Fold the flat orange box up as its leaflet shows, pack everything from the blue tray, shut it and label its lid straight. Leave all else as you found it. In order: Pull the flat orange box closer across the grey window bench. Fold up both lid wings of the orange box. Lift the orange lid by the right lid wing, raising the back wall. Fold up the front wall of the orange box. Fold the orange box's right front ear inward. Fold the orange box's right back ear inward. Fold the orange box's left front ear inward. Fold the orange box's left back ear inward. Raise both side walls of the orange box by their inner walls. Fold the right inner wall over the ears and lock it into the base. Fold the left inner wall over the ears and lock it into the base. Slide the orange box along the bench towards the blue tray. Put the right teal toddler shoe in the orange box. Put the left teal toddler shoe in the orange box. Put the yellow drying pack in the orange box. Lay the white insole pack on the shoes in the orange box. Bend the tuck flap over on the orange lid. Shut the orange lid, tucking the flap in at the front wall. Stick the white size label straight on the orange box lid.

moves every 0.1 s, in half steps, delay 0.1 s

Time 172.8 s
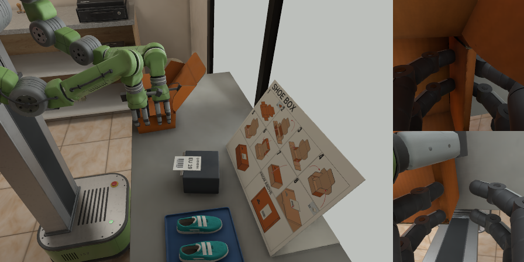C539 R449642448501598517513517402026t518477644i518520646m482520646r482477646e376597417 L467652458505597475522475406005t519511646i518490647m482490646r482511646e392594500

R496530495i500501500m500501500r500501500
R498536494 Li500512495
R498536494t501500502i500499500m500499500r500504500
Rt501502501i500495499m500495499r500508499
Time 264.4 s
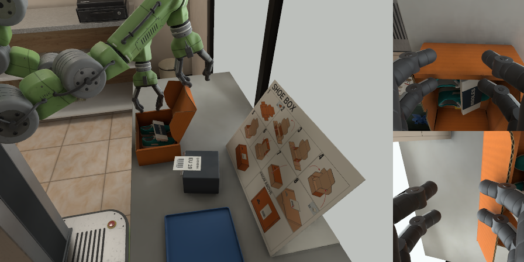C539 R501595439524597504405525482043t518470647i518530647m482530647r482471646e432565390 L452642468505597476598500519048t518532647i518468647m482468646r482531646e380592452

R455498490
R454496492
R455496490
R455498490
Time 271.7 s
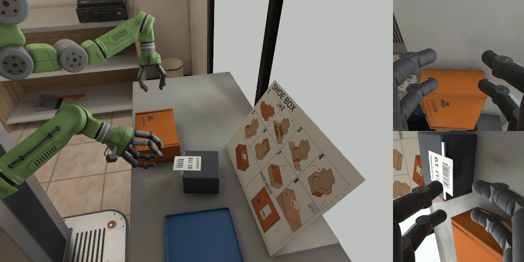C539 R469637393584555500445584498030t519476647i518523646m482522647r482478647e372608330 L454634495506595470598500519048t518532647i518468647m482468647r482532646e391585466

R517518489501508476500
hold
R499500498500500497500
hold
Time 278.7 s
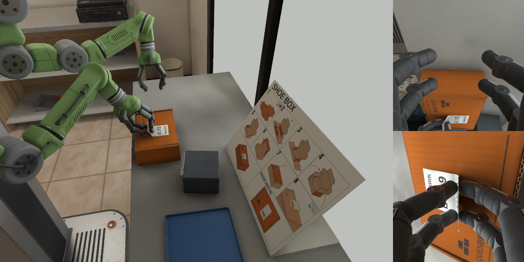C539 R458639431548587509414549484000t519492646i518507646m482507645r482492646e391605359 L454634495506595470598500519048t518532647i518468647m482468647r482532646e391585466

R508498501494500539500t500492500i500510500m500509500r500491500
R508500501494500539500t500497500i500506501m500505501r500496500
R508502501494500539500t500493501i500512501m500508501r500493500
R508504501492500538500t500496501m500504501r500497500
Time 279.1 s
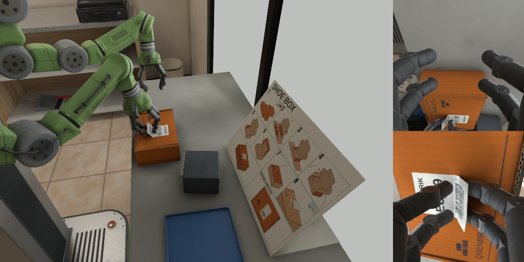C539 R459640431522598504404522482010t519487646i518513646m482513646r482486646e399600368 L454634495506595470598500519048t518532647i518468647m482468647r482532646e391585466

R508504501492500538500t500493501i500511501m500506501r500494501
R507504499495500535500t500497500i500507500r500497500
R503504497496500527500t500496500i500508500m500505500r500495500
R497506497497500518500t500495501i500506500
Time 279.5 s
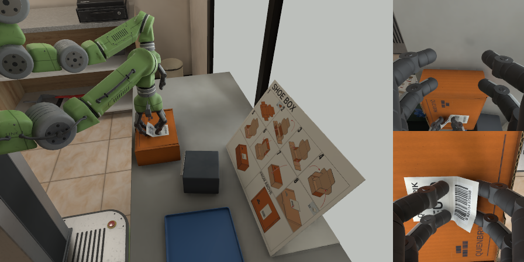C539 R460641432495600499402495482023t519483646i518522646m482519647r482483646e410593376 L454634496506595470598500519048t518532647i518468647m482468647r482532646e391585466

R492508496t500490501i500509500m500505500r500490501
R488508495t500490502m500503500
R488508495t500486502m500505500r500487502
R491510495t500488502i500499500r500489502
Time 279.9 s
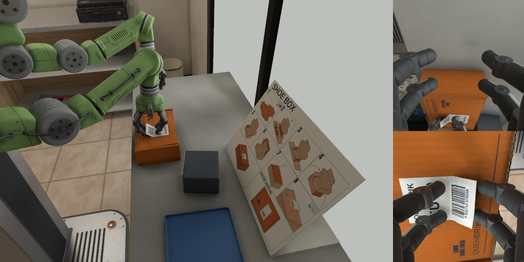C539 R459641431490600498402490482036t519478645i518530646m482523647r482477646e413591378 L453634495506595470598500519048t518532647i518468647m482468647r482532646e391585466

R493510495500500500500t500485501i500500501m500506500r500487501
R493510495t499486501r500487501
R493510495t499484501i500503500m500506500r500485501
R493510495t499486501r500486501
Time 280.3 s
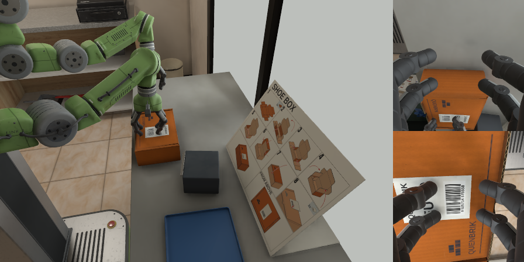C539 R458640431491600499402491482045t518469645i518530647m482529647r482470646e412592377 L453634495506595470598500519048t518532647i518468647m482468647r482532646e391585466

R493510495499500498500t500485501i500505499m500505500r500485501
R493510495i500504500r500486501
Rt500490501
Rt500500501i500497500m500497500r500501501
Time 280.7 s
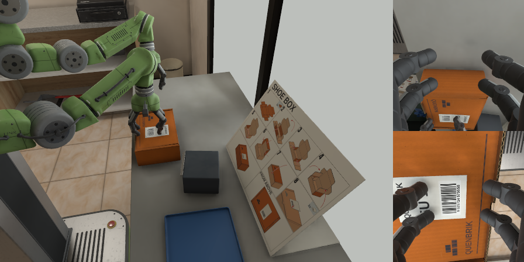C539 R456640431492600499402492482059t518459646i518534646m482534647r482462646e410592376 L453634495506595470598500519048t518532647i518468647m482468647r482532646e391585466

Rt500508500i500490499m500491499r500511500
Rt500512499i500485497m500486497r500517498
Rt500511499
R493510495t500509499i500496499m500497499r500508499
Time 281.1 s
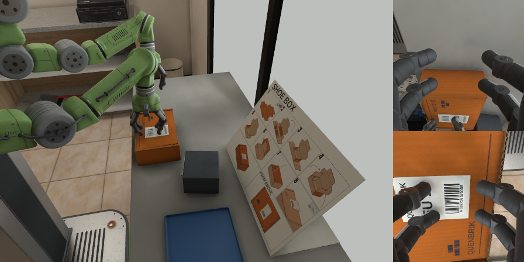C539 R457640431493600498402492482043t518465646i518524645m482524645r482473645e410592376 L454634496506595470598500519048t518532647i518468647m482468647r482532646e391585466

Rt500498501i500513502m500513502r500490502
Rt500495502
Rt500494503
Rt500494502r500492501
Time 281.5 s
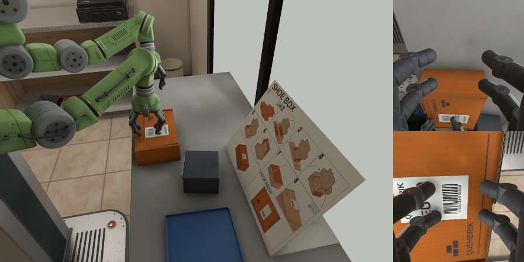C539 R457640431492600498402492482049t518468646i518532646m482533646r482470646e410592376 L453634495506595470598500519048t518532647i518468647m482468647r482532646e391585466

R500506497r500494501
R506492498502500499500t501494501r500495501
R514478498501500494500r500495501
R528478503502502490500t500499500r500499500
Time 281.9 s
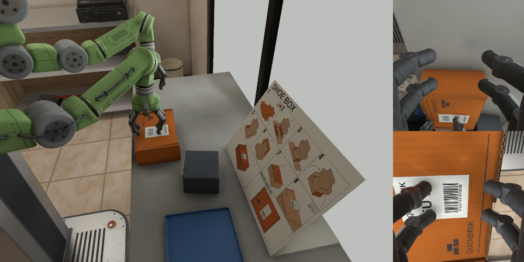C539 R458639431493600499402493482056t519463647i518535646m482535646r482464647e410592376 L454634496506595470598500519048t518532647i518468647m482468647r482532646e391585466

R536488506503502487500t500502499r500501499
R525506502t499503499
R507518499r500501500
R499524498t500501500
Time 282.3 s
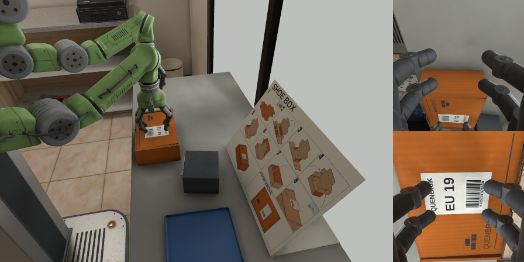C539 R464638432499600499402499483055t518464647i518535646m482535646r482464646e412592378 L454634496506595470598500519048t518532647i518468647m482468647r482532646e391585466

R499518496
R499502490
R500494482
R502494477500500500500
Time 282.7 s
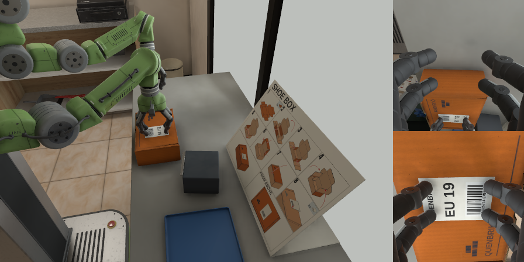C539 R464640431500600500402500483054t519465647i518535646m482535646r482465646e412593377 L454634496506595470598500519048t518532647i518468647m482468647r482532646e391585466

R502498477
R500508484
R499514493
hold
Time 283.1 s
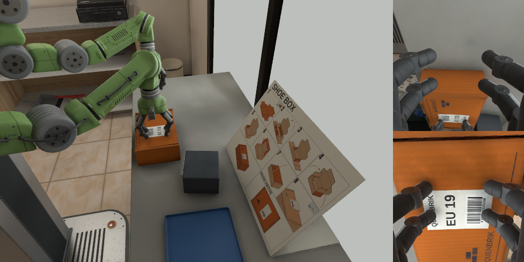C539 R465641428500600500402500483054t519465647i518535646m482535646r482465646e411594375 L454634495506595470598500519048t518532647i518468647m482468647r482532646e391585466

Rr500500501
hold
hold
R496484495
R495458491
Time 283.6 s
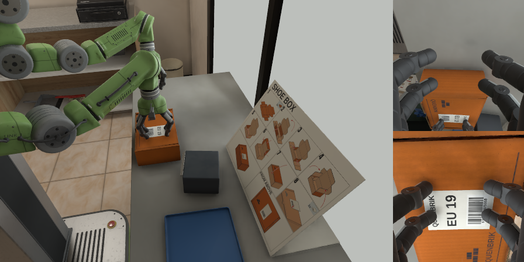C539 R465641428501600501402501483054t519465647i518535646m482535646r482466646e411594374 L454634495506595470598500519048t518532647i518468647m482468647r482532646e391585466

R495440473501500502500
R491442448504500502500
R487444428507500502500
R485448416507498502500
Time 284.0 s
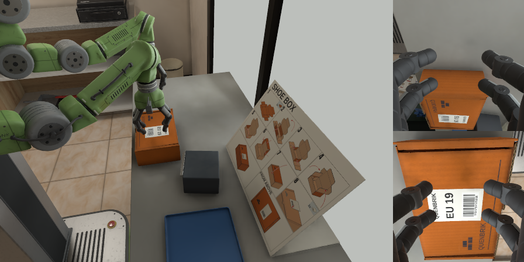C539 R464631423500600502402500483054t519465647i518535646m482535646r482465647e409590371 L454634496506595470598500519048t518532647i518468647m482468647r482532646e391585466

R485450413507498502500
R489454421507500502500
R492470450
R496490480500500503500e499498496
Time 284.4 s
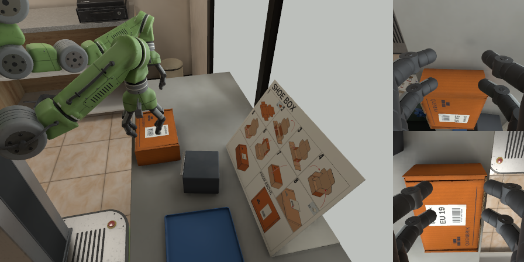C539 R461620406499600509402501482054t519465647i518535646m482535646r482465647e402585360 L454634495506595470598500519048t518532647i518468647m482468647r482532646e391585466

Re507504505
hold
hold
hold
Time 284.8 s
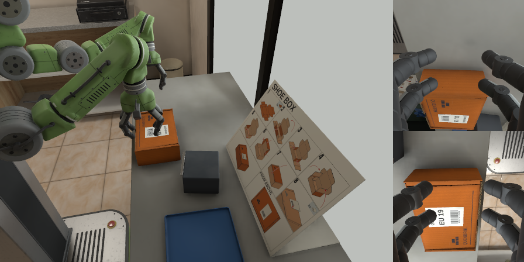C539 R461619403498600509402500482054t519465647i518535646m482535646r482465647e401585360 L454634496506595470598500519048t518532647i518468647m482468647r482532646e391586466

hold
R497500497
R497500497
R497500497
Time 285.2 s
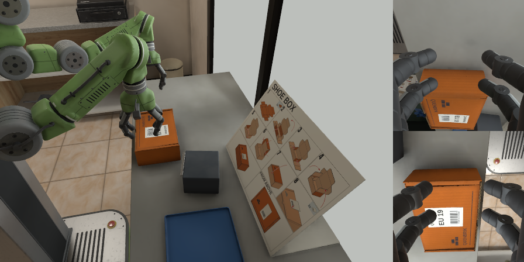C539 R461619403498600508402500482054t519465647i518535646m482535646r482465647e401585360 L454634495506595470598500519048t518532647i518468647m482468647r482532646e391586466

hold
hold
R502520537498500494500
R506540576495500488500e518532534
R510548593494502484500e512520524 Le501494502
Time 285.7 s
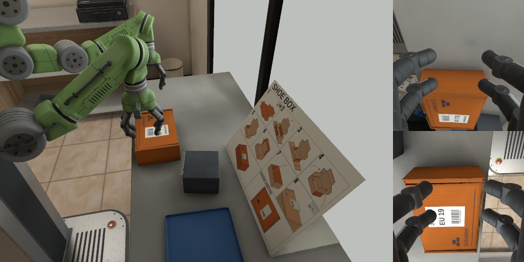C539 R461622408501600507402502482054t519465647i518535646m482535646r482465647e402587361 L453634495506595470598500519048t518532647i518468647m482468647r482532646e391586466

R511546595496502485500
R509546592496500485500
R506550579497500487500
R503548547
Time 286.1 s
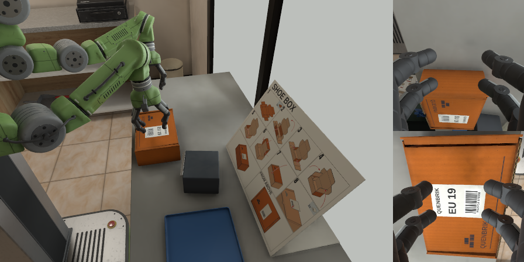C539 R464632428510599502402510482054t519465647i518535646m482535646r482465647e406590371 L454634496506595470598500519048t518532647i518468647m482468647r482532646e391585466

R501546517503500495500
R497536500
R497524497
R497516497
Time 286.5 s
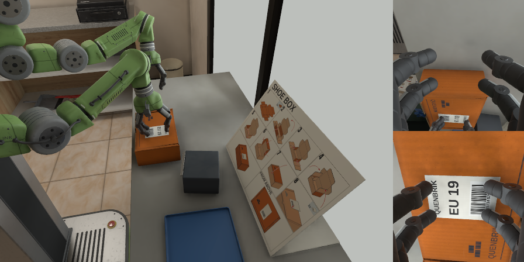C539 R464640432513599502403513482053t519465647i518535646m482535646r482465647e407595374 L454634495506595470598500519048t518532647i518468647m482468647r482532646e391585466

Ri500501501m500501501
hold
Ri500502502m500502502
R500514497m500503502
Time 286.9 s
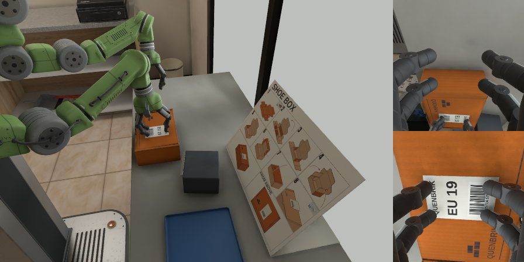C539 R464640432513599503402513482053t519465647i518534645m482534645r482465647e407595374 L453634495506595470598500519048t518532647i518468647m482468647r482532646e391585466

Ri500502502
Ri500502502
Rm500503502
R499512496i500503502
R499490496e498516501 Le500498500
R498466488t500499500i500504502m500505502r500499500
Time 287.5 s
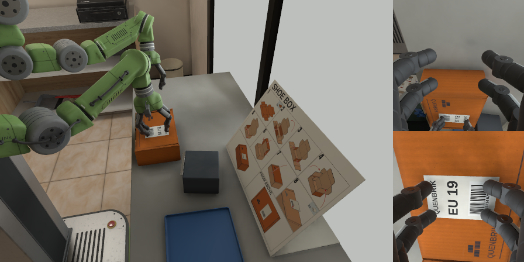C539 R464640432512599503402513482053t519465647i518534646m482534647r482465647e407595374 L453634495506595470598500519048t518532647i518468647m482468647r482532646e391585466

R497446469501502502500i500502500m500503500
R493442441502500506500t500498500i500501499m500501499r500498500
R492450418504500507500t500498500r500498500
R493454410503500510500t500497500i500501499m500501499r500497500
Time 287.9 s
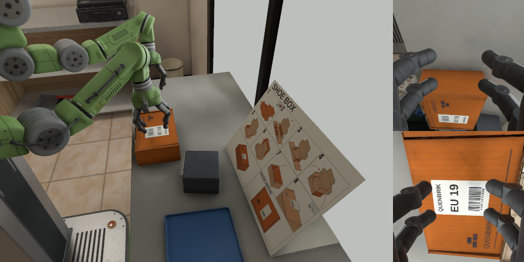C539 R464631426511599503402511483057t519464647i518537648m482538648r482464647e406594371 L454634496506595470598500519048t518532647i518468647m482468647r482532646e391585466

R494456409503500513500
R494456409503500513500t500498500i500502500m500502500r500497500
R494458409503500513500t500498500i500502500m500502500e483466464
R495464416503500510500e487474472
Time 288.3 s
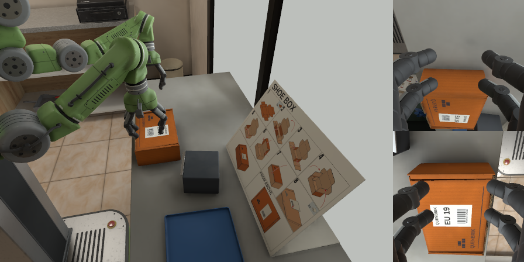C539 R462622407504600507402505483061t519461647i518538647m482539647r482462647e402588361 L454634495506595470598500519048t518532647i518468647m482468647r482532646e391585466

R496478446
R498492478
hold
hold
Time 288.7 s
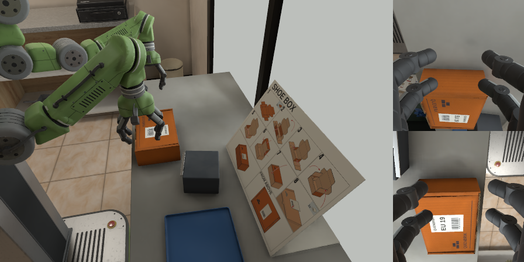C539 R462617396499600509402501483063t519460647i518540647m482540647r482461647e399585357 L454634495506595470598500519048t518532647i518468647m482468647r482532646e391584466

hold
hold
hold
hold
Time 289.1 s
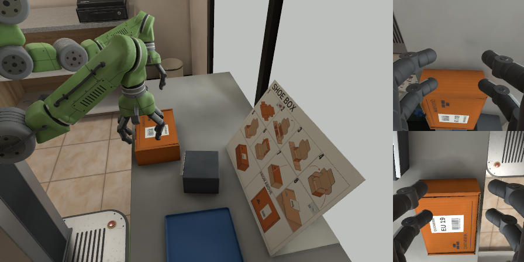C539 R462617396499600509402500483063t519460647i518540647m482540647r482461647e400584357 L454634495506595470598500519048t518532647i518468647m482468647r482532646e391584466

hold
hold
hold
hold
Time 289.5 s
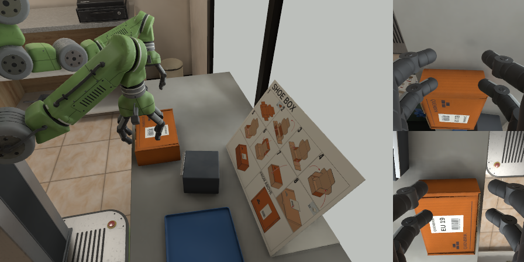C539 R462617396499600509401500483063t519460647i518540647m482540647r482461647e400584357 L454634495506595470598500519048t518532647i518468647m482468647r482532646e391584466

hold
hold
hold
hold
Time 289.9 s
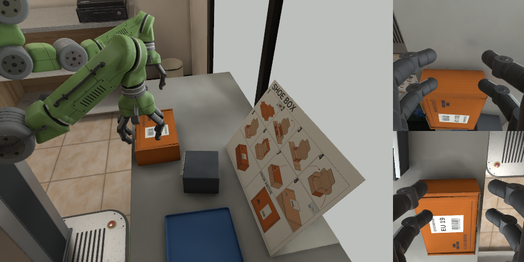C539 R462617396499600509401500483063t519460647i518540647m482540647r482461647e400584357 L454634495506595470598500519048t518532647i518468647m482468647r482532646e391584466

done
